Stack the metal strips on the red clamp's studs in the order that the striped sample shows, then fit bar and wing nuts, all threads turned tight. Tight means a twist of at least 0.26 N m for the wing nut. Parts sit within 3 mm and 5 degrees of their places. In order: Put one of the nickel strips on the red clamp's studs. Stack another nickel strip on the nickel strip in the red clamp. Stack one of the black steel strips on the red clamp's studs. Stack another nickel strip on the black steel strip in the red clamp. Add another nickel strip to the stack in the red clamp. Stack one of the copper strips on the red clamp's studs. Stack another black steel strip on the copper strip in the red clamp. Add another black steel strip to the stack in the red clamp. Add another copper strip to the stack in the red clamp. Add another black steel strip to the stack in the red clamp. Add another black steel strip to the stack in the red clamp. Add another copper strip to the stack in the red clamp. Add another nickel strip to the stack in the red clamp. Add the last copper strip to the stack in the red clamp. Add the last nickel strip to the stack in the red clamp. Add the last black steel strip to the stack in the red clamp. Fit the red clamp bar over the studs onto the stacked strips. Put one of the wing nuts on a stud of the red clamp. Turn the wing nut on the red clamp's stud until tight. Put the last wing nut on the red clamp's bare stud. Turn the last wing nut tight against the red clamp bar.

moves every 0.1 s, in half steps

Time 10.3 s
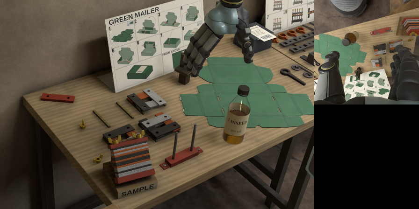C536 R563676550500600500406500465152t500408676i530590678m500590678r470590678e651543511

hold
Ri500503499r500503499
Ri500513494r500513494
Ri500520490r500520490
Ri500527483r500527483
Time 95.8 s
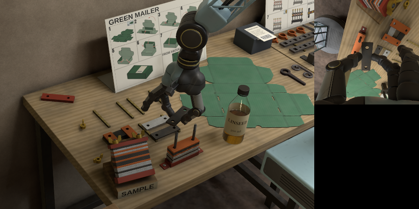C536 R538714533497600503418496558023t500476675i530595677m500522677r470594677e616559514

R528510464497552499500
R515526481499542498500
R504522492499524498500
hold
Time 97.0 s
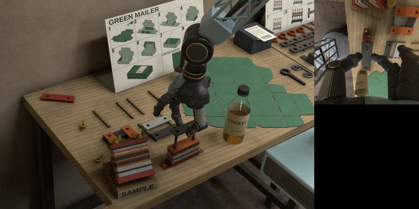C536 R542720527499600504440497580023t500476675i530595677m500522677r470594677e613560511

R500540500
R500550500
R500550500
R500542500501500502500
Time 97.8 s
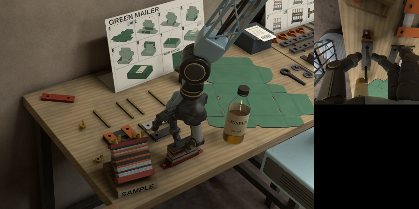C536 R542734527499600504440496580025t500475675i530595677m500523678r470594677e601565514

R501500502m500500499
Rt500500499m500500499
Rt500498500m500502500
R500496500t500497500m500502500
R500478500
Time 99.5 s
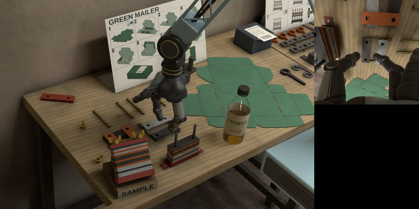C536 R531739556500600499440501580036t500469676i530625657m500529678r470625657e592573531

hold
hold
R499500498500500500500
hold
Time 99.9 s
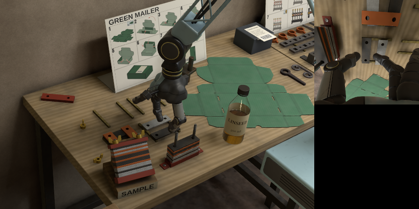C536 R530739556500600500440500580036t500469676i530625657m500529678r470625657e592574532

R500500500
hold
hold
R504520499
R506538498
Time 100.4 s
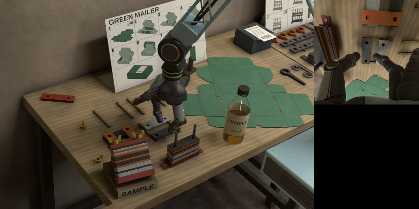C536 R531742555500600500440500580036t500469676i530625657m500529678r470625657e591574532

R504542499
R500532500500500500500t500502500m500498500
R502520499t500505500m500495500
R500512500t500508500m500492500
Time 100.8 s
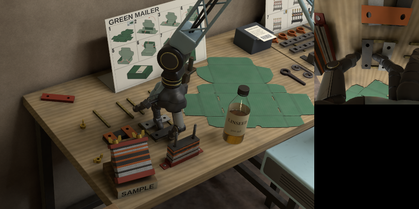C536 R531747555500600499440501580032t500471676i530625657m500527678r470625657e586578534

R499508503t500501500m500498500
R499510503t500507498i500498501m500490497r500497503
Rt500515495i500495504m500480492r500493506
Rt500520493i500493506m500474489r500493506
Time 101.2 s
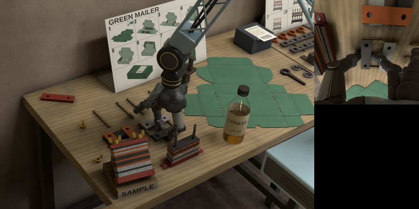C536 R531747555501600499440502580025t500473675i530621660m500521676r470620661e586578534

Ri500492506m500477491r500492506
Ri500492506r500492506
R499504503i500492506r500492506
R499486503i500492505r500492505
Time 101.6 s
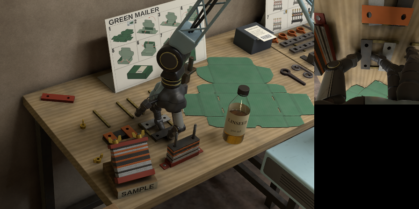C536 R531747555501600499440502580024t500474675i530612667m500521677r470611668e586578535

R499462503t500518494i500492505r500492505
R501426497i500492505m500476490r500492505
R505402490i500492505r500492505
R512400473
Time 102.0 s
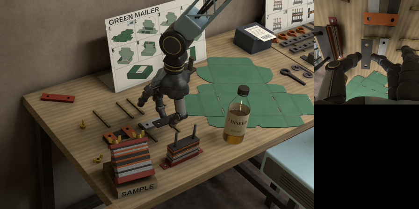C536 R531734555500600500440500580024t500474675i530603673m500521677r470603673e595571530

R522410453
R531426433
R537442419
R541458413
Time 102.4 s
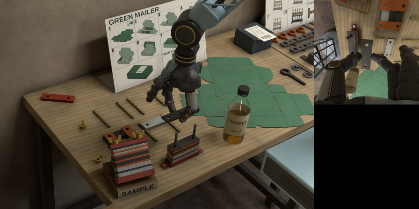C536 R538717540500600500440500580024t500474675i530599675m500521677r470599675e610562519

R540470416
R529496440
R517522467
R505524488
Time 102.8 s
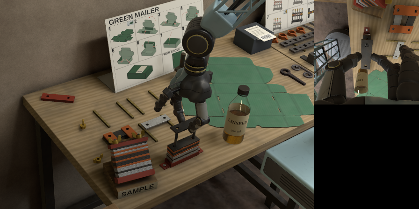C536 R543718529500600500440500580024t500474675i530599675m500521677r470599675e617559513

R501510496
hold
hold
R499502503
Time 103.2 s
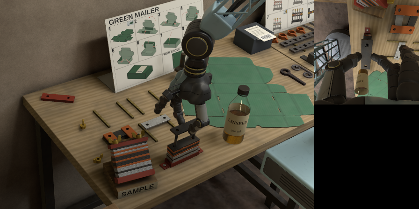C536 R543718528500600500440500580024t500474675i530599675m500521677r470599675e616559513

R499504504
R501508504
R501514502
R500536500
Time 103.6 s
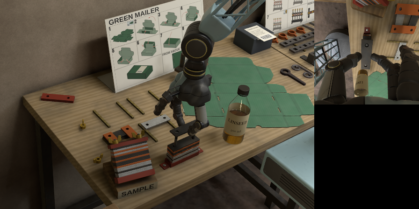C536 R543721529500600500440500580024t500474675i530599675m500521677r470599675e614560514

R500558500
R500560500
R500546500t500513496m500482493
R502524499t500504499m500493498
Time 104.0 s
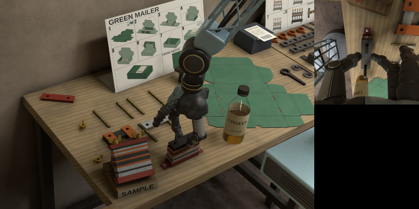C536 R543732529501600500440501580024t500474675i530599675m500521677r470599675e604564517

R500510500t500499500m500501500
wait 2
Rt500499500m500500499
Rt500497500m500502500
R500496500500502500500m500502500
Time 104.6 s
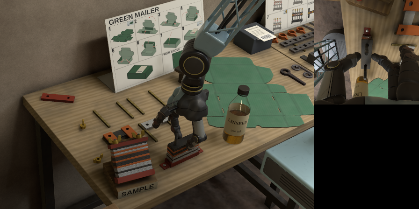C536 R543733529500600500440500580030t500471675i530599675m500524677r470599675e603564517

R500476500500508500500
R500452500500516500500i500511494m500503500r500510494
R498426501500534500500i500518489r500518489
R495414504500552500500i500517488m500503501r500518487
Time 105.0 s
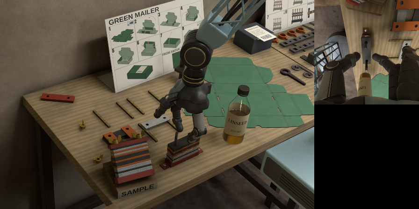C536 R543723529500600500451500587034t500469675i530609669m500527677r470608670e611561514

R480424511500562500500i500509493r500512491
R466450517502564499500i500506495r500509492
R445486526502564499500i500506495r500507495
R431514533502564499500
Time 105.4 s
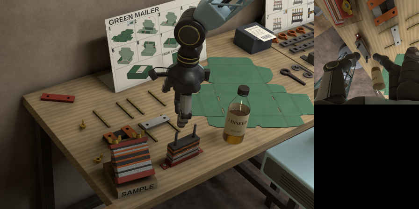C536 R536712532500600501495499600036t500469675i530615665m500529678r470622659e614559510

R418534539502562499500
R411546544502562499500i500505496r500501499
R411552544502562499500i500505496
R413554543503562501500i500505496
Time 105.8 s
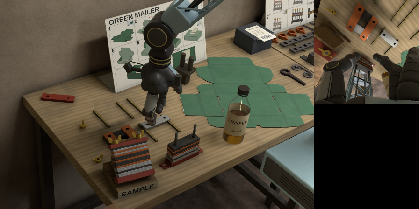C536 R519721541502600501540498592036t500469675i530619662m500529678r470624657e594569512

R423560540503564501500i500505495
R435566532503562501500i500504496
R458564520503550501500i500504496
R482552508503536501500i500503497
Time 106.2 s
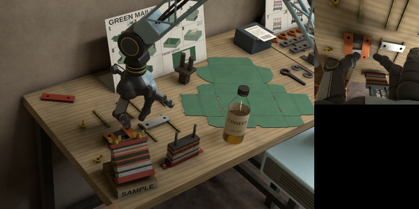C536 R505734548503600501575497566036t500469675i530620661m500529678r470625657e576581513

R497530503503520501500
hold
Ri500503497
Ri500503497
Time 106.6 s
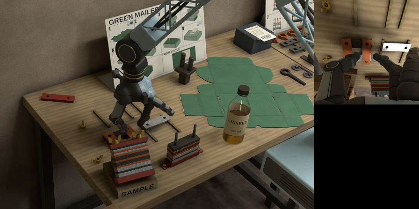C536 R505738548503600502580496559036t500469675i530619662m500529678r470625657e573583512

Ri500503497
Ri500503497
Ri500503497
hold
R500502500i500505496
R501518502500498500500i500506495
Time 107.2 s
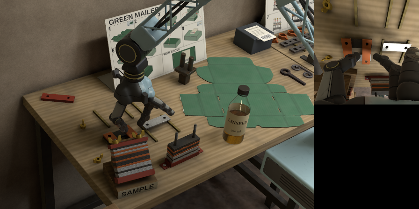C536 R505738548503600502580496560036t500469675i530616665m500529678r470625657e573583512

R503534501
R503538501i500505496
R502528499t500501501i500506494m500498500
R502516499t500504501m500495500
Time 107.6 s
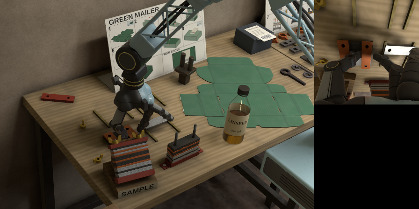C536 R505745548503600502580496560036t500470676i530621660m500528678r470625657e569587513

R500508500t500508500m500491500
R500504500t500505500m500495500
Rt500502500m500499500
Rt500510497i500498502m500484494r500497503
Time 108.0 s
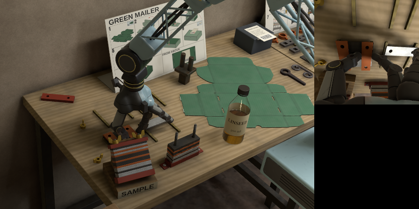C536 R505746548503600502580496560027t500474676i530624657m500524678r470625657e569587513

Rt500521491i500496504m500468485r500493506
Rt500529487i500493506m500457477r500493506
Ri500492506r500492506
R500496500501498502500i500492506r500492506
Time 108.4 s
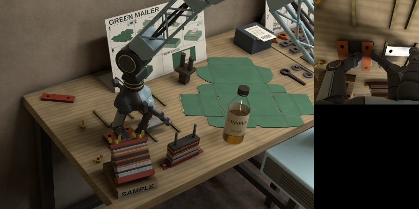C536 R505746548503600502580496560023t500476675i530617663m500522677r470616664e569588513

R500478500501492502500i500492506r500492506
R502454499500484500500i500492505r500492505
R506432498500466500500i500492505r500492505
R510418497500450500500i500492505r500492505
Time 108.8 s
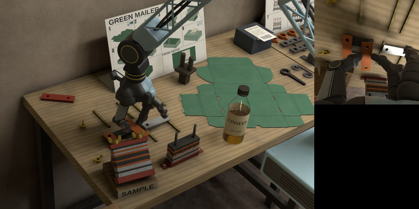C536 R505736548502600503567497574023t500476675i530607670m500522677r470606671e574583513

R520420491500440500500i500492505r500492505
R532430483499438498500i500492504r500493504
R549444476499438498500i500492504r500496502
R561454468499438498500
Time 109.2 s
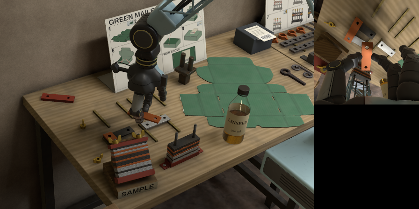C536 R513722544501600503528497596023t500476675i530597675m500522677r470599675e588572514

R572464462500438500500i500496502r500498500
R579472458500438500500
R583474456499440498500r500497501
R583474456499440498500
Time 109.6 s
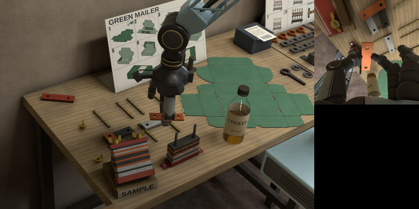C536 R530716535499600504483496599023t500476675i530595676m500522677r470596675e605563513

R577480458499440498500
R570490464499440498500
R549510476499448498500
R525526488499458498500
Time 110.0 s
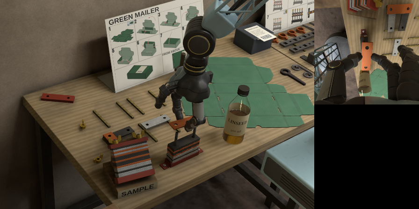C536 R542716528497600503445496584023t500476675i530595676m500522677r470595676e618558511

R507524496497476499500
R501510497
hold
hold
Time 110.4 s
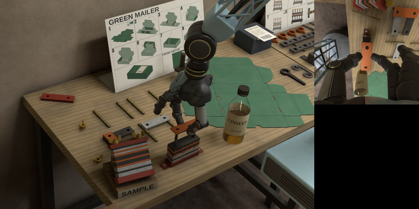C536 R543718528497600502440497580023t500476675i530595676m500522677r470595676e616559512

R498500501501502497500
R497504499503502495500
R499508498503500497500
R500516500
